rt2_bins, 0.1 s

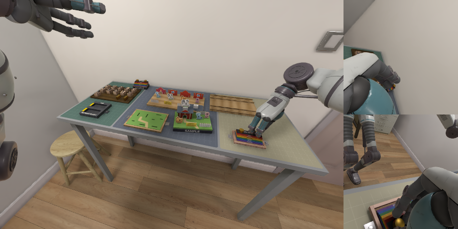R 702 -321 48, 0 0 -100, -54 84 0, 15, tips 21 40 153, 34 75 154, 9 76 155. L 657 300 446, 76 -62 -21, -54 -77 33, 119, tips 21 14 152, 30 -130 154, 6 -130 154. Base. Camera 250 12 454, 78 11 -62, 14 -99 0

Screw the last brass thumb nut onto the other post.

0 128 128 128 128 128 128 228 128 127 128 128 128 128 128 126 128 128 128 128 128 128 128 0 128 128 128 128 128 128 128 128 128 128 128 128
